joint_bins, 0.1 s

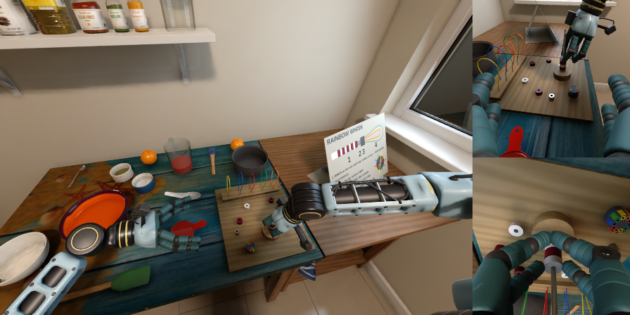R joints 96 68 -121 133 59 -62 -27, 394 -216 846, 27 6 -96, -19 98 1, 0, tips 19 -7 130, 19 7 130, -19 20 131, -19 -15 131. L joints 7 42 -23 115 105 -54 25, 416 48 937, 14 -96 -26, -99 -15 0, 112, tips 19 66 131, 19 -66 131, -19 -66 131, -19 66 131. Torso joints 679. Base. Camera 135 -19 1388, 74 -17 -65, -22 -97 0

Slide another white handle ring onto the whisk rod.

133 128 132 130 138 120 128 0 128 128 128 128 128 128 128 128 128 128 128 128 128 128 128 128 128 128 128 255 128 128 128 128 128 128 128 128 128 128 128 128 128 128 128 128
